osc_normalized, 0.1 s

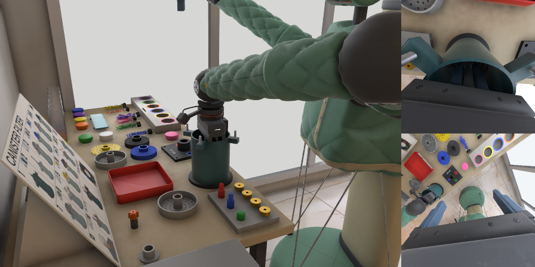R 609 -122 459, 0 0 -100, -9 -100 0, 110. L 556 201 64, 0 -1 -100, 17 -99 1, 22. Base. Camera 674 1056 481, -10 -92 -37, -99 11 -1

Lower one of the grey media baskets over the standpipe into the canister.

[0.000, 0.000, 0.000, 0.000, 0.000, 0.000, -1.00, 0.000, 0.000, 0.000, 0.000, 0.000, 0.000, 0.40, 0.000, 0.000, 0.000]
